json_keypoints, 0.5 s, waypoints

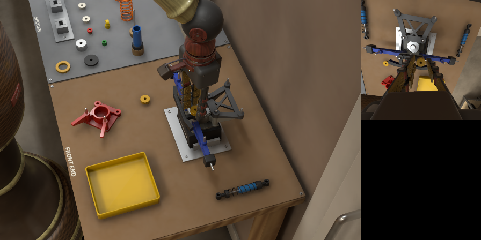R 678 -44 149, 0 0 -100, 61 -79 0, 31. Camera 738 -822 1191, -7 57 -82, 99 15 2
{"arm": {"points": [677.7, -44.7, 268.9, 662.3, -24.2, 148.9, 693.2, -64.7, 148.8]}}

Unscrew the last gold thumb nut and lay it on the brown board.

{"arm": {"points": [677.4, -44.2, 268.2, 688.9, -21.5, 148.2, 665.7, -67.0, 148.3]}}
